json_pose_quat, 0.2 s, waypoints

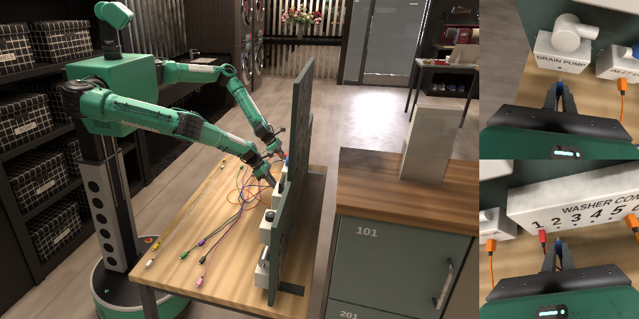R 734 107 881, 64 0 -77, 0 -100 0, 13. L 734 395 879, 65 1 -76, 0 -100 -2, 13. Base. Camera 955 -1148 1649, -27 85 -45, 96 29 -1
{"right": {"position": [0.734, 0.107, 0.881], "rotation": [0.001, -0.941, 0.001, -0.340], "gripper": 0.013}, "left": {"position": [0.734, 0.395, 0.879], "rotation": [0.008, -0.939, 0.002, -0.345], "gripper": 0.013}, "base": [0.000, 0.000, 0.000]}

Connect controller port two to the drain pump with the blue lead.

{"right": {"position": [0.744, 0.104, 0.885], "gripper": 0.000}, "left": {"position": [0.744, 0.398, 0.882], "rotation": [0.004, -0.937, 0.003, -0.350], "gripper": 0.000}}
